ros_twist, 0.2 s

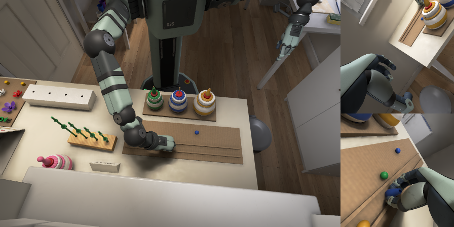R 604 -175 775, 1 1 -100, 16 99 1, 12, tips 12 26 104, 20 52 105, 5 50 105, -9 34 50. L 391 352 961, 0 0 -100, -86 50 0, 38, tips 13 -5 95, 13 -74 96, 5 -37 62, -8 -34 55. Base. Camera 817 -226 1478, -45 14 -88, 25 97 2

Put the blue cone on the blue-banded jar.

right_twist: {linear: {x: -0.036, y: 0.020, z: 0.127}, angular: {x: 0.00, y: 0.01, z: 0.05}}
right_gripper: {position: 0.000}
right_thumb: {thumb_x: 0.000, thumb_y: 0.000, thumb_z: 0.000}
right_index: {index_x: 0.000, index_y: 0.000, index_z: 0.000}
right_middle: {middle_x: 0.000, middle_y: 0.000, middle_z: 0.000}
right_ring: {ring_x: 0.000, ring_y: 0.005, ring_z: -0.003}
left_twist: {linear: {x: 0.000, y: 0.000, z: 0.000}, angular: {x: 0.00, y: 0.00, z: 0.00}}
left_gripper: {position: 0.038}
left_thumb: {thumb_x: 0.000, thumb_y: 0.000, thumb_z: 0.000}
left_index: {index_x: 0.000, index_y: 0.000, index_z: 0.000}
left_middle: {middle_x: 0.000, middle_y: 0.000, middle_z: 0.000}
left_ring: {ring_x: 0.000, ring_y: 0.000, ring_z: 0.000}
cmd_vel: {linear: {x: 0.000, y: 0.000}, angular: {z: 0.00}}
